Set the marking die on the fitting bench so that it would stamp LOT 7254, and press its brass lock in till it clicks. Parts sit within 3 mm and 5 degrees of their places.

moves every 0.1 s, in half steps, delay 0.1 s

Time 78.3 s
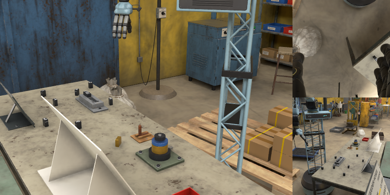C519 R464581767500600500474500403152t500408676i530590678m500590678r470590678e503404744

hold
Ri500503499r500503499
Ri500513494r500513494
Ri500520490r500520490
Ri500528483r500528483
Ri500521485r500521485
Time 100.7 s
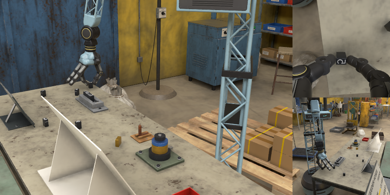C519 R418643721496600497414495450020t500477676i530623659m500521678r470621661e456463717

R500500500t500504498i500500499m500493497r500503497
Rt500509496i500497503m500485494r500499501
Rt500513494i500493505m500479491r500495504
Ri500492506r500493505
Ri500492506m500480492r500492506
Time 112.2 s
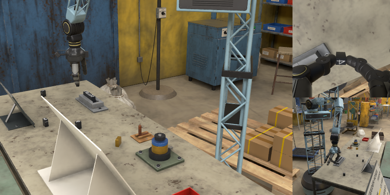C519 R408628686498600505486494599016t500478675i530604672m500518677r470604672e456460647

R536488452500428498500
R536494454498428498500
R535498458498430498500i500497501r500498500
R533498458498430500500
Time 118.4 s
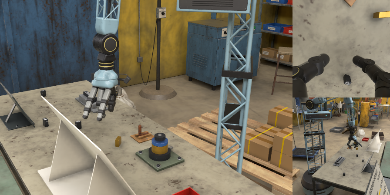C519 R461629583499600495470495405049t500463675i530624657m500535678r470624657e480447609

R548504373500470500500e567520422
R547508379500474502500e563524429
R539516408500482502500e547528446
R524520442e529526465
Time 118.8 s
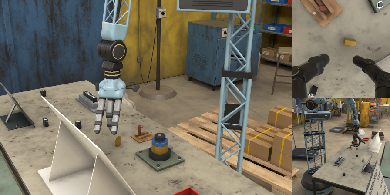C519 R471631558499600495490495401049t500463675i530624657m500535678r470625657e493451593

R509514473498498500500e509520485
hold
R500498500
hold
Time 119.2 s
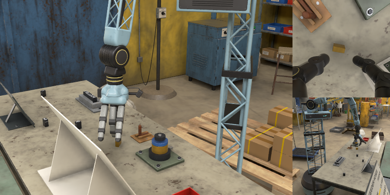C519 R473633552500600495492495400049t500463675i530624657m500535678r470625657e497455588

hold
R507516505500516500500t500503501m500496500
R513532509500530500500t500504501m500494500
R513544507500526500500
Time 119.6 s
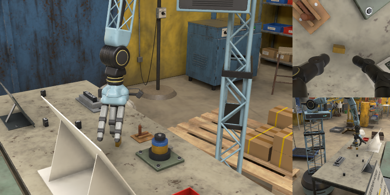C519 R474635553499600495486495401046t500464676i530624657m500533678r470625657e497455588

R505544503t500505500m500494500
R502534502t500506500m500494500
R500518502t500506500m500494500
Rt500506500m500494500
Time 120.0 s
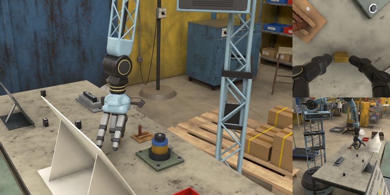C519 R475643553499600495478495403033t500470676i530624657m500526678r470625657e498463585

Rt500506500m500499500
Rt500503499m500496499
R500500500t500507497i500496504m500488495r500496504
Rt500511495i500493506m500479492r500493506
Rt500513495i500493506m500478491r500493506
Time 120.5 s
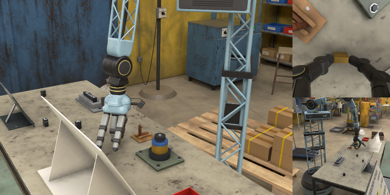C519 R475643554499600495478494403028t500473676i530624657m500524678r470624657e497463585

Ri500492506m500479493r500492506
Ri500492506r500492506
Ri500492506r500492506
R499482504500502500500i500492505r500492505
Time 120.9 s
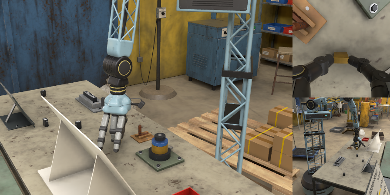C519 R475643554499600495478495403026t500474675i530615665m500523678r470615665e497463585

R496454509i500492505m500479492r500492505
R487436536500506500500i500492505r500492505
R473442576500514500500i500492505r500492505
R458460610500522500500
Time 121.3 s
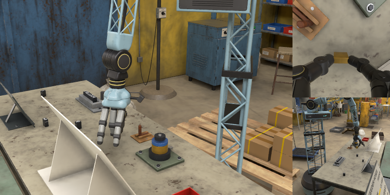C519 R474636556498600495476494403026t500474675i530605671m500523678r470605671e497456588

R451478623500526498500
R451488625500530498500
R453492625500532498500
R453492623500534500500
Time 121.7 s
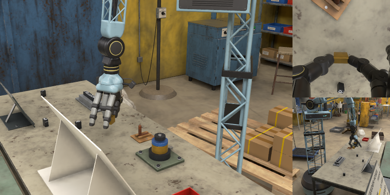C519 R465630579498600495459494409026t500474675i530599675m500523678r470599675e485448602

R453492625500534500500
R452494625500534500500
R451492625500534500500
R452492625500532500500
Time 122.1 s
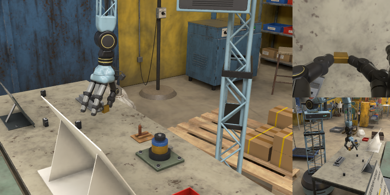C519 R455629604496600495439494421026t500474675i530599675m500523678r470599675e472445621

R451490625500530500500
R453494625500528498500
R451498625500524500500
R456506607500518500500
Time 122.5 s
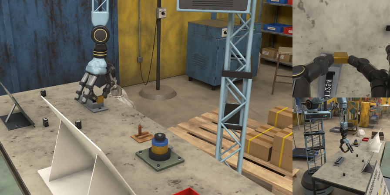C519 R445627630496600496423494436026t500474675i530599675m500523678r470599675e463443642

R469518575500510500500
R482520539
R493512515
hold
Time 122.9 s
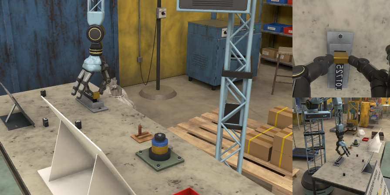C519 R438630646496600496418494443026t500474675i530599675m500523678r470599675e458446657

hold
hold
R500500500
R502504500
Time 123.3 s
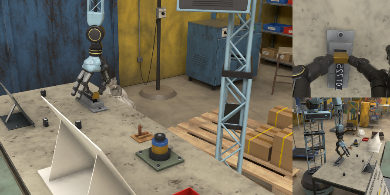C519 R438631647495600496418494443026t500474675i530599675m500523678r470599675e457447657

R502510500500502500500
R502512500498502500500
R500512500
R500510502
